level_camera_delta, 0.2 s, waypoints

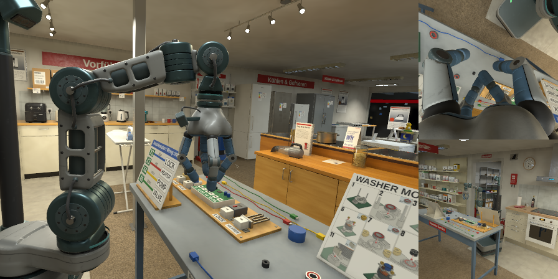R 1 165 544, 0 100 0, -19 0 98, 29, tips 0 -62 157, 26 0 158, 0 -13 138, -26 0 158. Base. Camera 467, 1 15 99, 100 -5 0

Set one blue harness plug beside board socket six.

R500500500500500500492t500500500i500500500m500492489r500500500
